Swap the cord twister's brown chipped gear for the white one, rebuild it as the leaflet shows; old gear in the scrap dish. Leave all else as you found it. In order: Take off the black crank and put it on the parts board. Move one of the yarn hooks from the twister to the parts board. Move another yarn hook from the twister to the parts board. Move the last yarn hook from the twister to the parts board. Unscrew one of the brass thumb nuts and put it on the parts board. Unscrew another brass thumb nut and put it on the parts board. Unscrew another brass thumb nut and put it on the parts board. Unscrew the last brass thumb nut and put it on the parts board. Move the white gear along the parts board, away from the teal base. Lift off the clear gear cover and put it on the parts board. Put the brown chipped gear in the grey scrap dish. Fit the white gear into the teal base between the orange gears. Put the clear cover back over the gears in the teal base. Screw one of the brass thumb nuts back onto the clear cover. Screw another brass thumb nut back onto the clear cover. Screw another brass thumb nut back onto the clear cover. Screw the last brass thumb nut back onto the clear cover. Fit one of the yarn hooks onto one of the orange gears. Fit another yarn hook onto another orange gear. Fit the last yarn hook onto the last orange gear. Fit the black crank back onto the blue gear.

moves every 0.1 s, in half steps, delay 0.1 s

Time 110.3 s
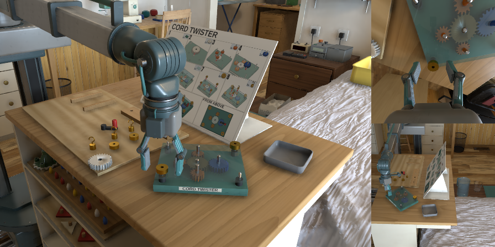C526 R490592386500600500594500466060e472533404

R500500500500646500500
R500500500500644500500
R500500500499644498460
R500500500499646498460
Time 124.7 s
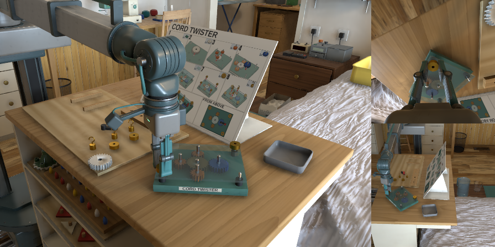C526 R490591386500600500446500584023e472532404

R500500500498354501500
R500500500500354500500
R500500500500354500500
R500500500500364500500
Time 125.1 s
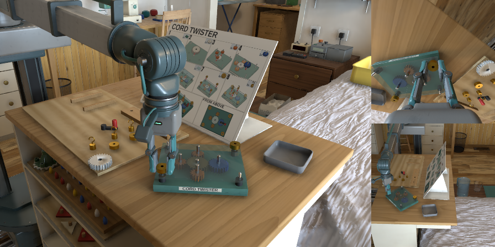C526 R490591386500600500400500510023e472532404

R500496500500404500500
R500494500
R500494500499484498500
hold
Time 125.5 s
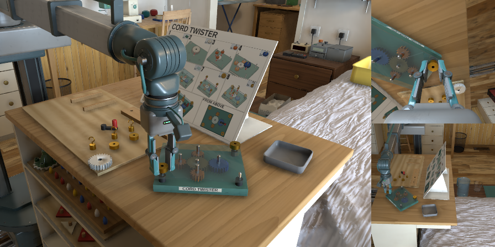C526 R490591386500600500413500451023e472532404

hold
hold
R498478505500512500500
R493458511500528500500
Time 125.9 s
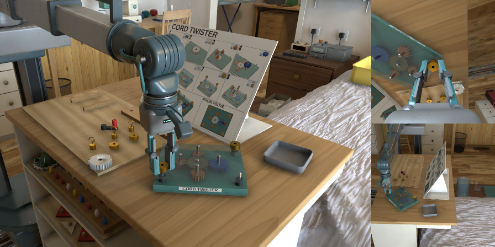C526 R490590386501600500415500448023e472531404

R484456527500562500500
R477472542500594500500
R471490551502616499500
R470498553502622499500
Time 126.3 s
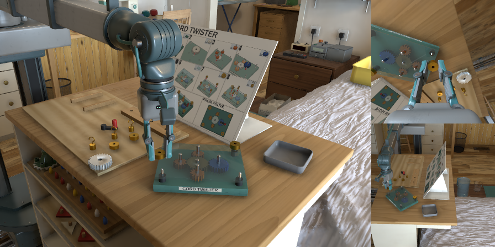C526 R488584390501600499402501478023e470526408

R470502553503624501500
R471504555503626501500
R471504555501626502500
R471502555500626500500
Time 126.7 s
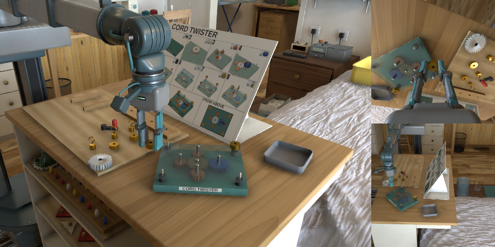C526 R482584400500600500414500551023e464526417

R470502553500624500500
R470502553502624499500
R470504553502626499500
R470506553502626499500
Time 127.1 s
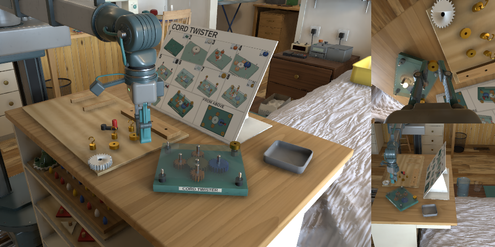C526 R477585409500600500474500597023e459526427

R470518553501624502500
R471534551501618502500
R479556537501590502500
R489570523500556500500
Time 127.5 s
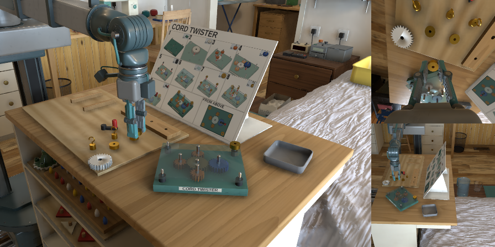C526 R472588419500600500548500588023e453529435

R495566510
R499548503499510498515
R498524501
hold
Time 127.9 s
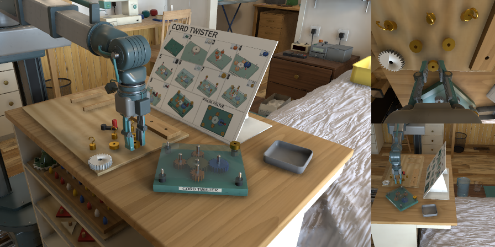C526 R470599422500600500568500573023e452538438

R500502500
hold
hold
hold
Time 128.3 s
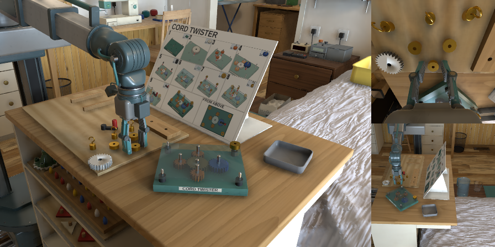C526 R470600422500600500568500573038e451539438

hold
R500474500
R504448499500504500500
R522428496500528500500
R547428494500558500500
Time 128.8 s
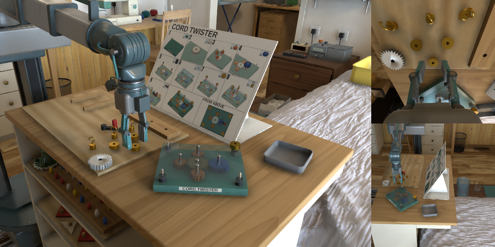C526 R471594422501600500570500572038e451536438

R573448489500588500500
R587474488500608500500
R595490488502618499500
R597498487502622499500
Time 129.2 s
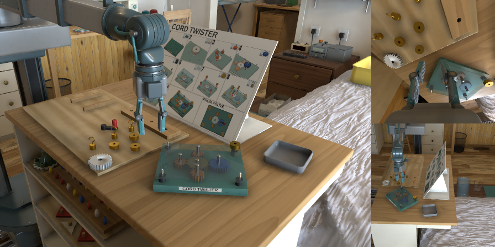C526 R483586420500600499597500525038e462527436

R597498487500622500500
R597498487500622500500
R597498487500624500500
R597498485499624498500
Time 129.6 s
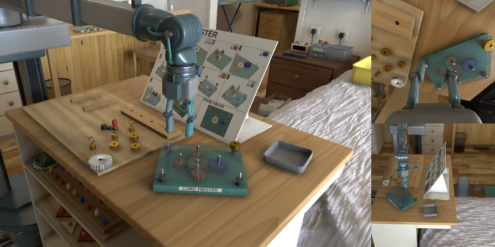C526 R501586418500600500588500452038e479527433

R597498487499624498500
R597498487499624498500
R595498487500624500500
R593498488500620500500
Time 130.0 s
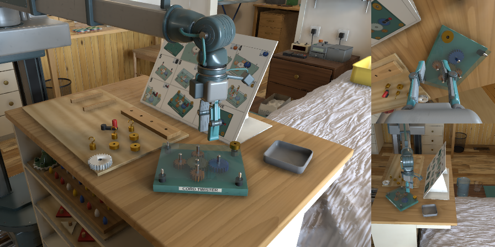C526 R518585415500600500530500405038e495527430

R579498489500602500500
R561498491499580498500
R534498494499548498500
R516498498
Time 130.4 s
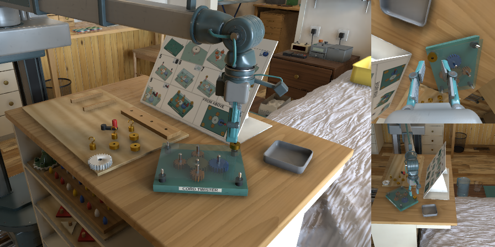C526 R531585413500600500471500404038e510527427

R504500501500506500500
hold
hold
R500516500
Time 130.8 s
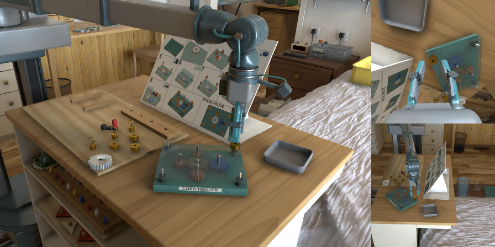C526 R533585413500600500466500406038e512527427

R498532501
R500540500
R500536500
R500524500
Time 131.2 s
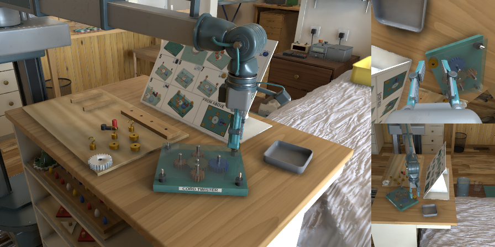C526 R532590413500600500466500406038e512530427

hold
R500504500
R500500500500500500462
R500500500
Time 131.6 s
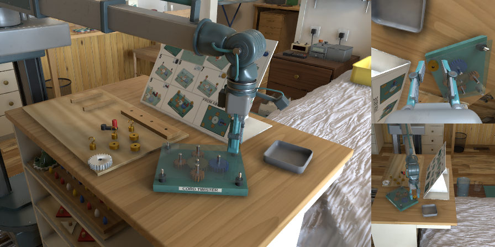C526 R532592413500600500466500406038e512533427

hold
hold
hold
hold
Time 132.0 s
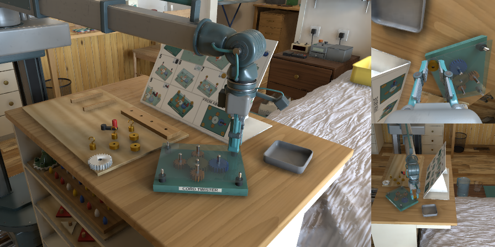C526 R532592413500600500466500406024e512533427

hold
hold
R500500500500450500500
R500500500500400500500
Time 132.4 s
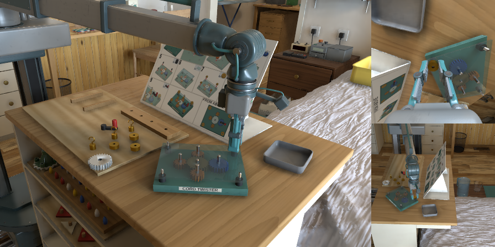C526 R532592413500600500468500405023e512533427

R500500500500364500500
R500500500500356500500
R500500500500354500500
R500500500500354500504
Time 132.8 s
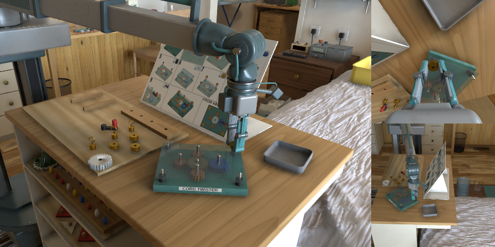C526 R532592413500600500545500411023e511533427

R500500500500354500500
R500500500500356500500
R500500500500356500500
R500500500500354500500
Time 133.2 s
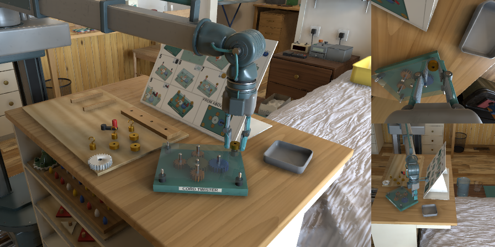C526 R532592413500600500598500479023e511533427

R500500500500354500500
R500500500500354500500
R500500500500354500500
R500500500500354500500
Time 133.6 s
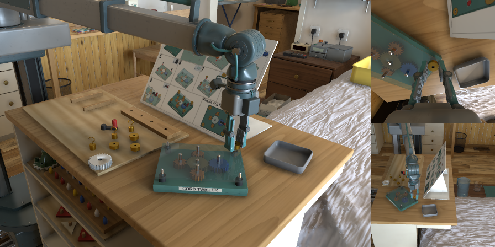C526 R532592413500600500577500563023e511533427

R500500500500354500500
R500500500500354500500
R500500500498354501500
R500500500498354501500
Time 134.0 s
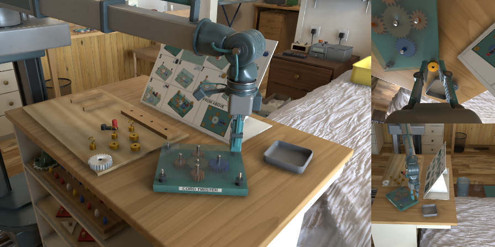C526 R532592413500600500499500600023e511533427

R500500500500354500500
R500500500500354500500
R500500500500354500500
R500500500500354500500
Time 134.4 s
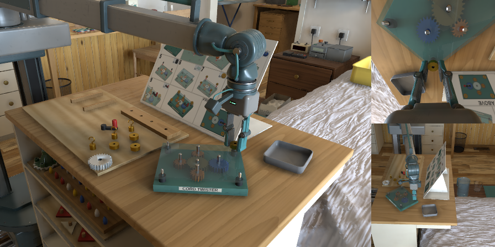C526 R532592413500600500421500561023e512533427

R500500500500354500500
R500500500500370500537
R500500500500454500500
R500500500500548500500
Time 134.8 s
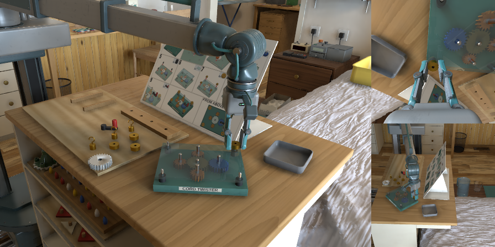C526 R532592413500600500401500483023e512533427

R500500500500616500500
R500500500500640500500
R500500500500644500500
R500500500500646500500
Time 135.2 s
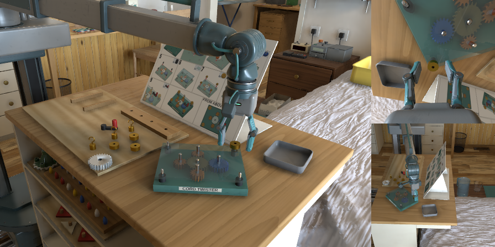C526 R532592413500600500411500546061e512533427

R500500500500646500500
R500500500500646500500
R500500500500646500500
R500500500500646500500
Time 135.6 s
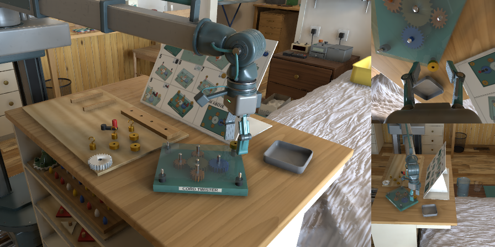C526 R532592413500600500470500595060e511533427

R500500500500644500500
R500500500500644500500
R500500500500646500500
R500500500500646500500
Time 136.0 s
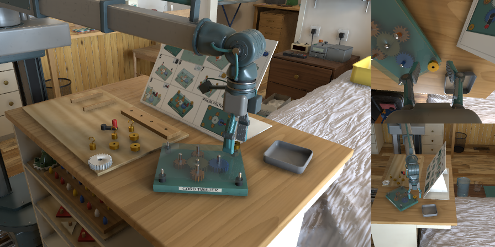C526 R532592413500600500565500576060e511533427

R500500500500646500500
R500500500500646500500
R500500500500646500500
R500500500500644500500
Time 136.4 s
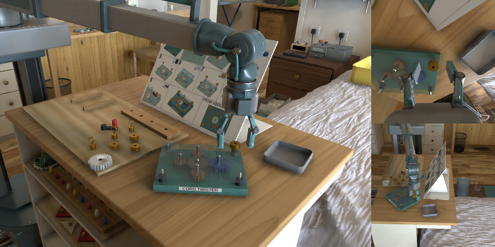C526 R532592413500600500600500497060e511533427

R500500500500644500500
R500500500500646500500
R500500500500646500500
R500500500500646500460
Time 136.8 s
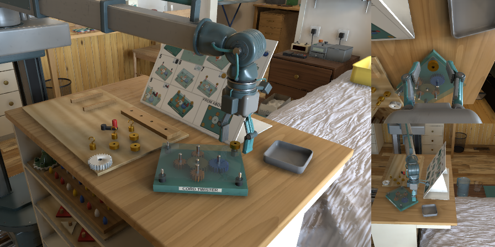C526 R532592413500600500560500420060e512533427

R500500500500646500460
R500500500500638500460
R500500500500596500500
R500500500500548500460
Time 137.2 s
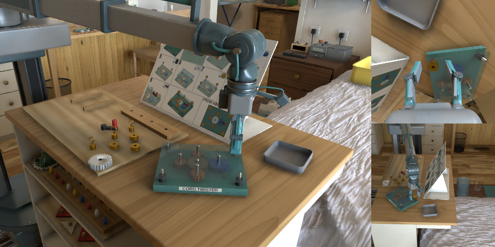C526 R532592413500600500478500402049e512533427

R500500500500514500460
R500500500500502500471
hold
hold
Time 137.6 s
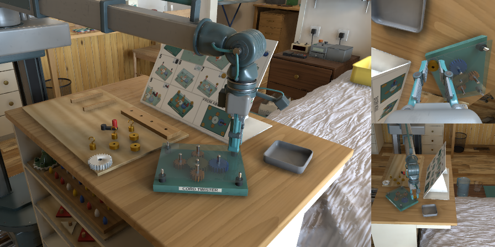C526 R532592413500600500466500406025e512533427

hold
R500500500500450500500
R500500500500400500500
R500500500500366500500
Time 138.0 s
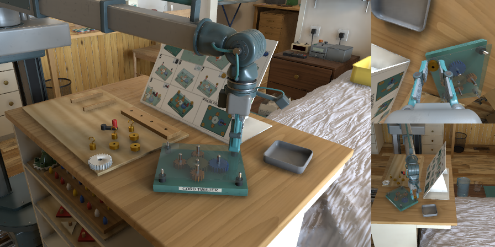C526 R532592413500600500482500402024e512533427

R500500500499358498500
R500500500499354498500
R500500500500354500504
R500500500500354500500
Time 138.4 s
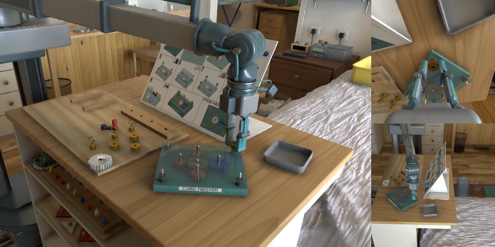C526 R532592413500600500564500423024e511533427

R500500500500354500500
R500500500500354500500
R500500500500354500500
R500500500500354500500
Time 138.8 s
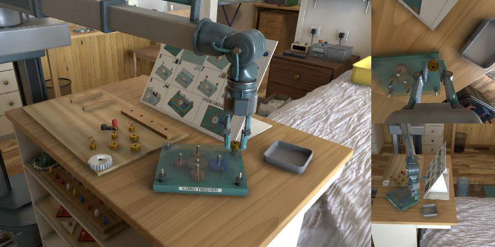C526 R532592413500600500600500502025e512533427

R500500500500354500500
R500500500500354500500
R500500500500354500500
R500500500500354500500
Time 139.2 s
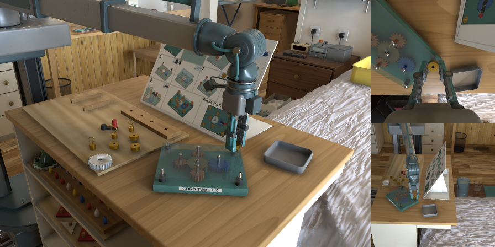C526 R532592413500600500561500579025e512533427

R500500500500354500500
R500500500500354500500
R500500500500356500500
R500500500500356500500
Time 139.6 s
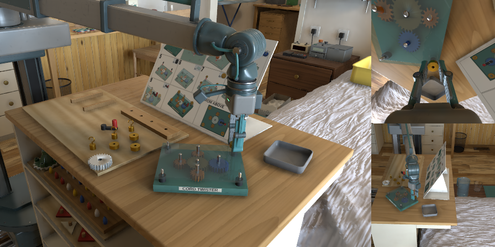C526 R532592413500600500476500597025e512533427

R500500500500354500500
R500500500500354500500
R500500500500354500500
R500500500500354500500
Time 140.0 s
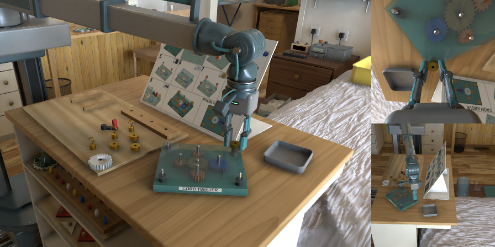C526 R532592413500600500409500542025e511533427

R500500500500370500535
R500500500500454500500
R500500500500548500500
R500500500500614500500
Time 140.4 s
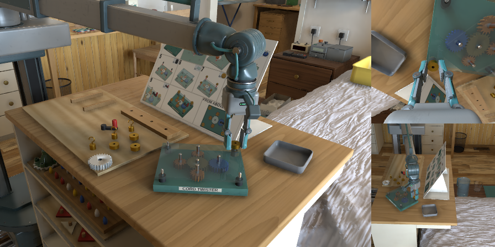C526 R532592413500600500401500487029e511533427

R500500500500638500500
R500500500500644500500
R500500500500646500500
R500500500500646500500
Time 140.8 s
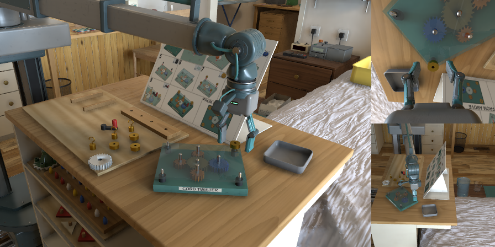C526 R532592413500600500424500564060e511533427

R500500500500646500500
R500500500500646500500
R500500500500646500500
R500500500500646500500
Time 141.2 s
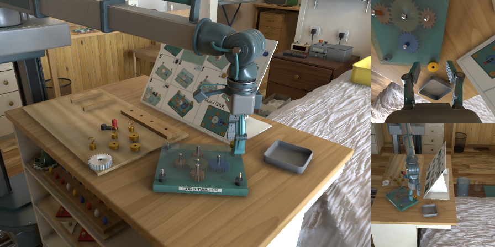C526 R532592413500600500503500600060e511533427

R500500500500646500500
R500500500500646500500
R500500500500644500500
R500500500499644498500
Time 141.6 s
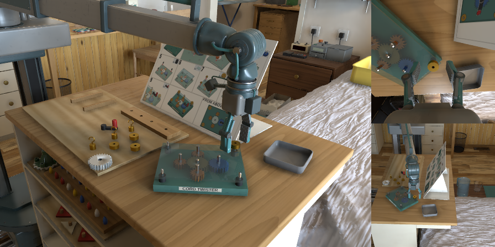C526 R532592413500600500580500560060e512533427

R500500500499646498500
R500500500500646500500
R500500500502646499500
R500500500502646499500
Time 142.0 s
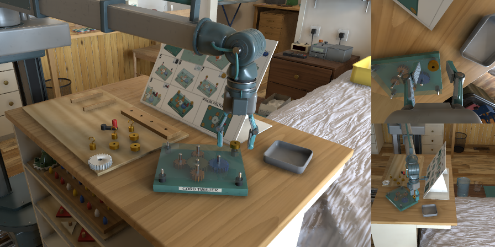C526 R532592413500600500597500475060e511533427

R500500500500646500500
R500500500500646500500
R500500500500644500460
R500500500500644500460
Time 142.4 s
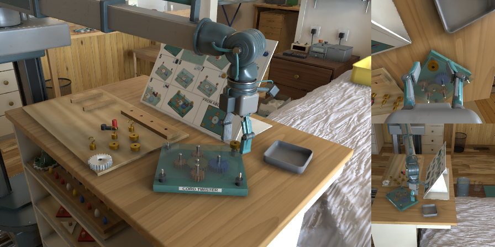C526 R532592413500600500541500409060e512533427

R500500500500638500460
R500500500500596500460
R500500500500548500460
R500500500500516500470
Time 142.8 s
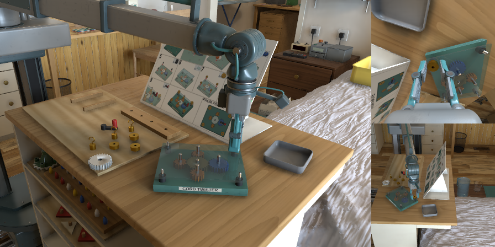C526 R532592413500600500469500405025e511533427

hold
hold
hold
hold
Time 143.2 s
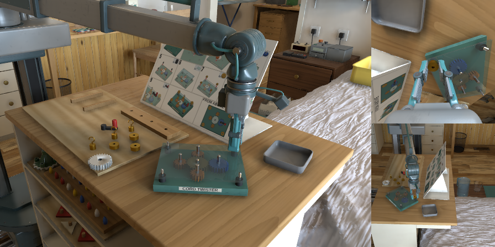C526 R532592413500600500466500406024e511533427

R500500500500450500500
R500500500500400500500
R500500500500364500500
R500500500500356500500
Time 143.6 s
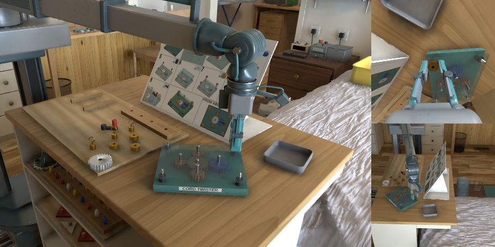C526 R532592413500600500502500400024e511533427

R500500500500354500500
R500500500500354500504
R500500500500354500500
R500500500500354500500
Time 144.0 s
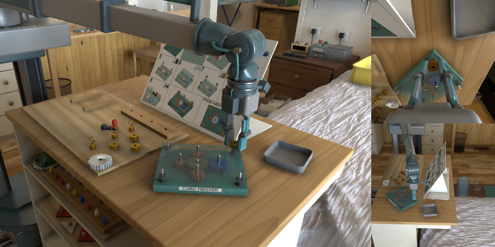C526 R532592413500600500579500439023e512533427

R500500500500354500500
R500500500500354500500
R500500500500354500500
R500500500500354500500
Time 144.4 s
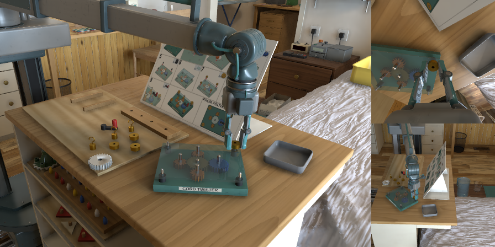C526 R532592413500600500599500513023e512533427

R500500500500354500500
R500500500500354500500
R500500500500356500500
R500500500500356500500
